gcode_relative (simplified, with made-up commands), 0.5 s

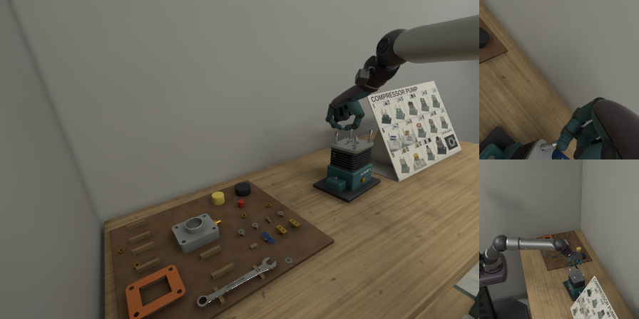R 619 -295 196, -1 -12 -99, 98 21 -4, 2, tips 17 34 106, 19 58 108, 7 45 64, -10 42 57, -22 41 52. Base. Camera 177 278 417, 82 -41 -40, -48 -87 -9

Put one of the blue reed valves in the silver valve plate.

G91 G1 X2.6 Y-15.1 Z-0.6 A0.2 B0.3 C-3.2 S0.0
